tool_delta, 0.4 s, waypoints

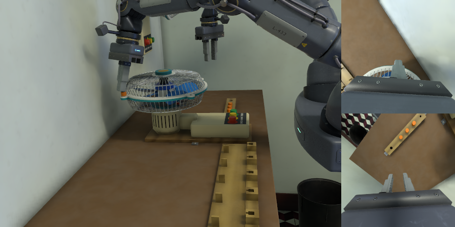R 139 226 1340, 0 100 0, -78 0 -63, 28. L -156 225 947, -22 96 -19, -62 1 78, 0. Base. Camera 407, -2 31 95, 100 8 0

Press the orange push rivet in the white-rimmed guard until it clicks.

R500500500 L499500503500500500501 B500500500
